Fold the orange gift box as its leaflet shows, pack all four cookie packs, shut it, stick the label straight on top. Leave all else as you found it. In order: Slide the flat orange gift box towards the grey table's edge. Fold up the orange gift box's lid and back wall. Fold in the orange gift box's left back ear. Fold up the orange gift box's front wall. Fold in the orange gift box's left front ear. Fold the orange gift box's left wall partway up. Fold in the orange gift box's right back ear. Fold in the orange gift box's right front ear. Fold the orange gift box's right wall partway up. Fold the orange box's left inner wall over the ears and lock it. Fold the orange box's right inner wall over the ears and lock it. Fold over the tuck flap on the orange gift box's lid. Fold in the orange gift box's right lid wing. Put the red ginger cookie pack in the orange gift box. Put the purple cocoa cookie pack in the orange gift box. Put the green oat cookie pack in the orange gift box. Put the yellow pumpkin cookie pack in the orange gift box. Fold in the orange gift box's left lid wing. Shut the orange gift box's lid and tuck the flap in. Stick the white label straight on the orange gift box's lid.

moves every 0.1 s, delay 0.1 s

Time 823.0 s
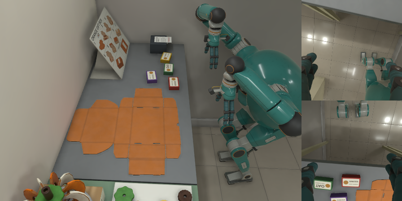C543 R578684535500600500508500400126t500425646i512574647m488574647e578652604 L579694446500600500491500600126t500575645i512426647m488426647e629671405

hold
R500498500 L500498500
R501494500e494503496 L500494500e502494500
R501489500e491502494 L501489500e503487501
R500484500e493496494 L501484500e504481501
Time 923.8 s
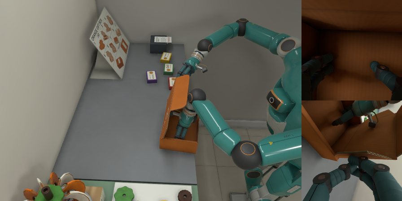C543 R536691487444549434468413462000t500501642i512501645m488502644e626660573 L530724437474597499518506598069t500544646i512457647m488457647e576670370

R495504475
R489506477t500520486i500482490m500483491
R484506479500503499500t500515490i500488493m500488494 Lt500505500
R481505480500506499500t500509495i500493497m500494497
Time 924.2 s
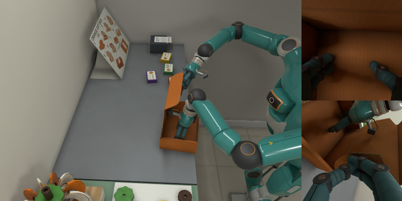C543 R533692478444549434468413462000t500501642i512500644m488502644e620663570 L530724437474597499518506598069t500544646i512457647m488457647e576670370

R479503482500507500500t500503498i500498499m500498499 Lm500504501
R477502485500507500500t500497500i500502501m500503501
R474501488500506500500t500496501i500503501m500504502
R474501492500504500500t500496501m500504502
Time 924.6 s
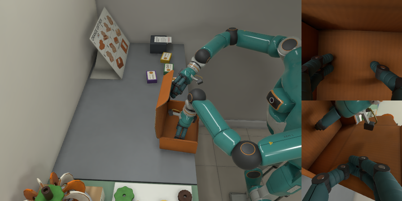C543 R525693471438550440464413466000t500499643i512502646m488503645e611668563 L530724436474597499518506598070t500544645i512457647m488457647e576670370

R482501496m500504502
Ri500502501 Lm500503502
Ri500503501m500505502
hold
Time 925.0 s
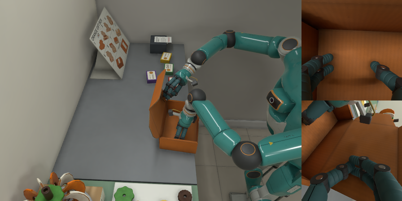C543 R520693469436550441463413467000t500497643i512503646m488503645e607669558 L530724436474597499518506598070t500544645i512457647m488458646e576670370

L498501500500500500500
Rt500497501 Lm500502502
hold
Rt500497500 Lt500498500m500499500
Lt500497500m500498500
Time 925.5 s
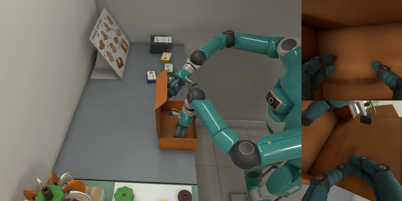C543 R519693469436549441464413467000t500497643i512504646m488506646e607669558 L529723437474597498518507598072t500548646i512457647m488460648e576669370

Lt500496500m500498499
Rm500501500
R501502500t500500501m500499500 Lt500502500i500496500m500495499
R515496510502495498500t500493503i500507502m500507502 Lt500506500i500493500m500491499
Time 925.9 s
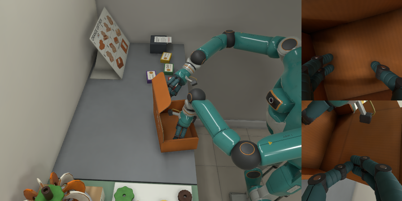C543 R519693470436549441464413467000t500494643i512505647m488507646e607669558 L529723436474597499518506598070t500545646i512457647m488458647e576669370

R533489523505489496500t500473505i500527503m500525503 Lm500490499
R533489534506485495500t500460503i500541501m500538502e527479525 Lm500491499
R522494541507483494500t500464500i500534499m500532500e522492517 Lm500498500
R517499544508482494500t500474497i500526497m500525497 L501506500m500501500
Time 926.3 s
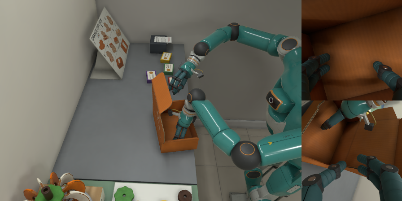C543 R529689478446556437465417457035t500474648i512525650m488525649e614661566 L529723436474597499517506598083t500550646i512451647m488449646e576669370

R522500545508484494500t500487498i500513498m500514498 L502512500501500499500
R530502544506489495500t500494499i500507499 L504509500502500500500
R537505539504496497500t500499500i500502499m500503499 L505499500501500504500t500501500m500502501
R539506531504504496500 L502492503501499508500m500503501
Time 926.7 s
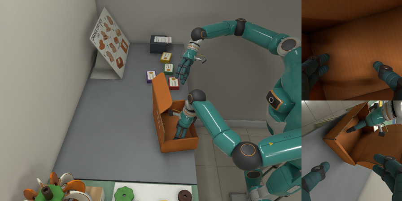C543 R540688497465566434470425441084t500449645i512550647m488549647e624658573 L530724437473596501518504598084t500550646i512451647m488448646e577670369

R535505523507513492500 L494488510503498511500m500503501
R530506517510519487500 L486491517504496512500m500501500
R526508514511522485500 L481499523504495512500
R524508514512524484500 L477503525504494512500
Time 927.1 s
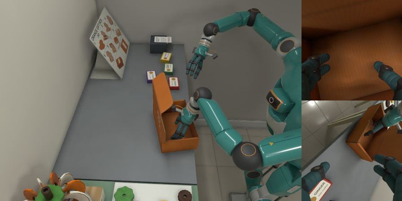C543 R556691508464576446452435441084t500449645i512550646m488550646e640646579 L527720441459591503514504599083t500551646i512451647m488450647e576669369

R523508513512524484500 L475504520503494510500
R524507513513525484500 L473503513502495507500
R524507513513525484500 L471502505501496503500
R523508513512525484500 L470501500501496501500
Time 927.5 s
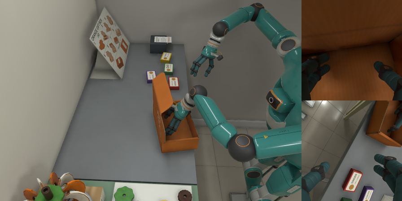C543 R567694515468591475420460455084t500449645i512550646m488550646e641640578 L516721449446584502505501600084t500551646i512451647m488450647e576671379

R523509513513525484500 L470501499501495500500
R523509513513524484500 L471501500500495500500
R523508514513525484500e480501493 L470501500500495500500
R519507511510520487500 L483493496501498499500
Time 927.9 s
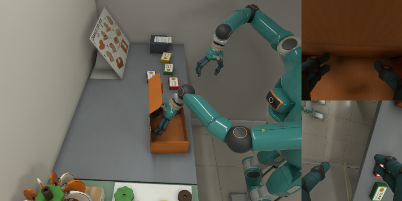C543 R577697521486599502402487483084t500449645i512550646m488550646e634642576 L503721449446584499498500600084t500551646i512451647m488450647e575669387

R509504505505510493500 L510477489502503498500
R503500501 L530462483503507497500
R501500499 L538461481504508495500
L537463477506508494500
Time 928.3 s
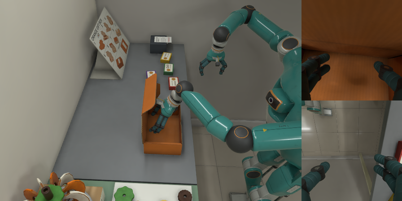C543 R582699524499599512400499501084t500449645i512550646m488550646e630642575 L505711445448585503501497600084t500551646i512451647m488450647e574665380

L530469467508506493500e509496447
L521478456511504492500
L515485446514503491500
L512488441515502490500
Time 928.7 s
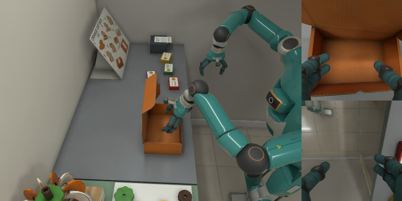C543 R582699524500599512400499501084t500449645i512550646m488550646e630642575 L517698432457588518509485598084t500551646i512451647m488450647e578662358

L514489441516501489500
L519488445517501489500
L526488449519501489500
L533487452520501489500
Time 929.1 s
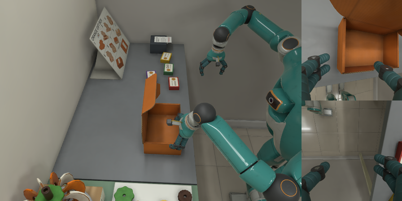C543 R582699524499599512400499501084t500449645i512550646m488550646e630642575 L524693408471587540507460591084t500551646i512451647m488450647e591664333

L538487456520501488500
L541486457520502488500
L541487458520502488500
L534489465517502489500
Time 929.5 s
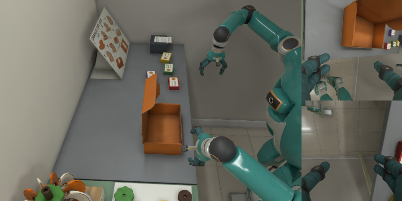C543 R582699524499599512400499501084t500449645i512550646m488550646e630642575 L541686389485575565500434575084t500551646i512451647m488450647e611664315

L519495481509501493500
hold
hold
hold
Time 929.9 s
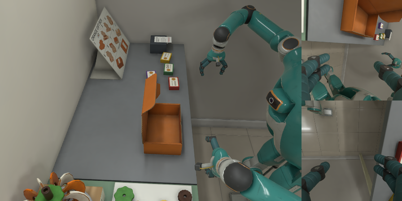C543 R583699524499599512400499501084t500449645i512550646m488550646e630642575 L550683380492565576494424564084t500551646i512451647m488450647e622663308

L500500500
hold
R501500500
R502500500 L500500500
hold
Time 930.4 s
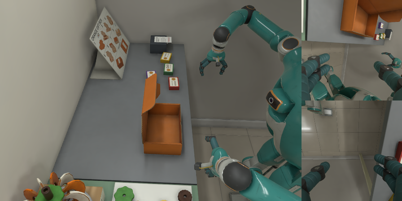C543 R583699524499599512400499501084t500449645i512550646m488550646e630642575 L550683380493565576494424564084t500551646i512451647m488450647e621664309

L501500499
hold
hold
B506499500
